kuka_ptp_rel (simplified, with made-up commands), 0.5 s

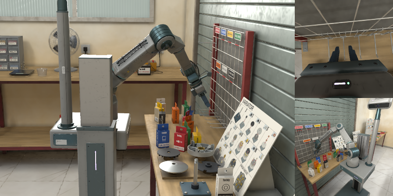R joints -72 -46 -121 110 -88 45 87, 271 -543 137, 4 -50 -86, -100 -8 0, 30. Torso joints 537. Base. Camera -1767 -249 674, 97 2 -24, 2 -100 1

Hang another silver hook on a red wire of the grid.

PTP_REL {A1 -1.15, A2 -2.13, A3 -1.68, A4 -0.68, A5 -2.74, A6 -0.38, A7 1.63}
